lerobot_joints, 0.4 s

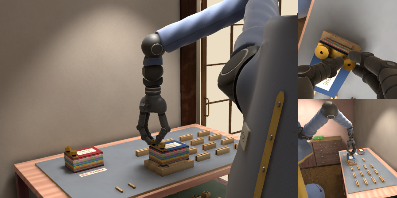R joints 44 126 -62 128 -65 12 139, 268 -734 129, 1 0 -100, 79 -62 0, 10, tips 0 -17 176, 15 11 176, -15 20 178. Torso joints 618. Base. Camera 381 585 552, -7 -98 -20, -100 8 -2
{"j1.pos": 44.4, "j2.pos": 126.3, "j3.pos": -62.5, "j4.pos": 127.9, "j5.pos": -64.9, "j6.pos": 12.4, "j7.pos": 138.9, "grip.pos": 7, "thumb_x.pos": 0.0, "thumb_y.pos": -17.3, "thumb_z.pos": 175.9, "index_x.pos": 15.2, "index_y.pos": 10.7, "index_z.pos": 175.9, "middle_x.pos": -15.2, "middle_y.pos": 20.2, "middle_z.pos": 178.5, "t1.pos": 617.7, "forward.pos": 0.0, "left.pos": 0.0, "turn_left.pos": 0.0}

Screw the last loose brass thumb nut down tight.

{"j1.pos": 45.3, "j2.pos": 125.8, "j3.pos": -62.4, "j4.pos": 127.7, "j5.pos": -66.3, "j6.pos": 12.3, "j7.pos": 163.0, "grip.pos": 0, "thumb_x.pos": 0.0, "thumb_y.pos": 0.1, "thumb_z.pos": 168.1, "index_x.pos": 15.2, "index_y.pos": 8.3, "index_z.pos": 174.2, "middle_x.pos": -15.2, "middle_y.pos": -0.8, "middle_z.pos": 170.5, "t1.pos": 617.7, "forward.pos": 0.0, "left.pos": -0.1, "turn_left.pos": 0.0}
